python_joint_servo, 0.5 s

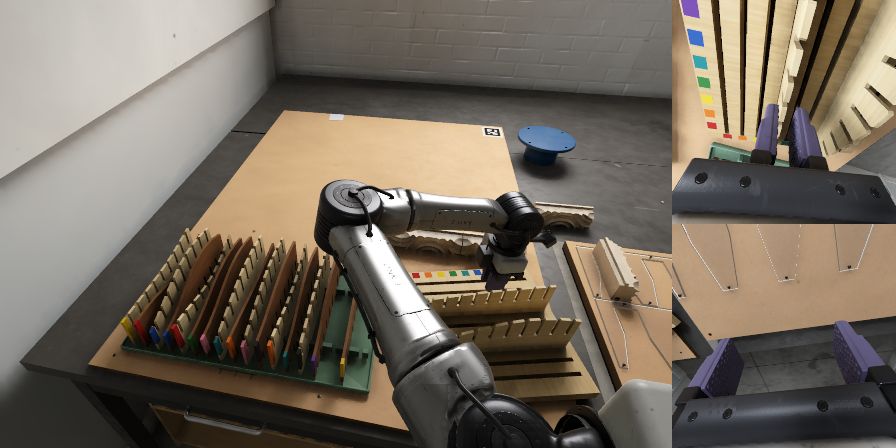R joints 85 76 -72 128 97 -101 52, 379 -360 220, 0 0 -100, 0 -100 0, 94. L joints 97 38 -102 111 -88 80 -3, 482 142 132, 0 -1 -100, -97 -26 0, 15. Torso joints 243. Camera -130 357 756, 75 16 -64, 20 -98 -1
right.servo_j([1.483, 1.334, -1.262, 2.230, 1.693, -1.760, 0.904])
right.gripper.move(0.094)
left.servo_j([1.685, 0.658, -1.785, 1.931, -1.535, 1.397, -0.046])
left.gripper.move(0.015)
torso.move(0.243)

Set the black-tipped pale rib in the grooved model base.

right.servo_j([1.484, 1.334, -1.261, 2.229, 1.694, -1.762, 0.903])
left.servo_j([1.744, 0.953, -1.817, 2.043, -1.527, 1.432, 0.162])
